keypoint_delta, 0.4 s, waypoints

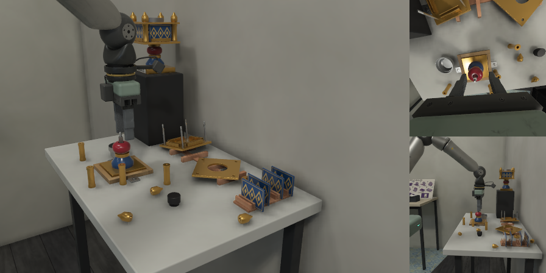R -184 256 784, 0 100 0, 51 0 -86, 51. Base. Camera 357, 0 32 95, 100 -1 0

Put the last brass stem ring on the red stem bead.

R588489482521500508481500492 B500500500
